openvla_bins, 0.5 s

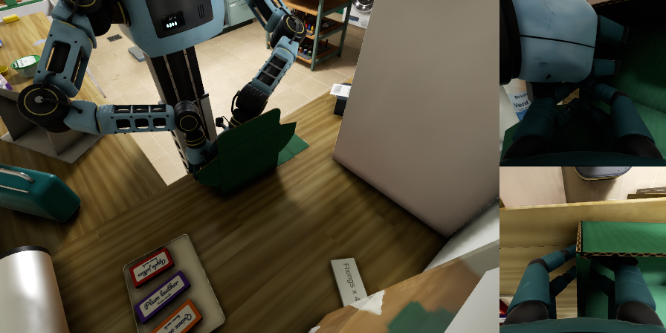R -132 27 821, 15 72 68, 81 -48 33, 3, tips 19 -10 128, 19 9 128, -19 7 128, -19 -12 128. L -94 7 744, -45 80 39, 68 2 73, 0, tips 19 3 129, 19 -8 133, -19 -9 132, -19 2 129. Base. Camera 656, -6 -65 -76

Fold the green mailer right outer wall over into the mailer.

128 127 128 128 128 128 0 128 128 129 128 128 128 128 128 127 128 128 128 182 77 150 121 119 131 0 128 125 127 128 132 125 128 132 126 128 123 126 128 128 128
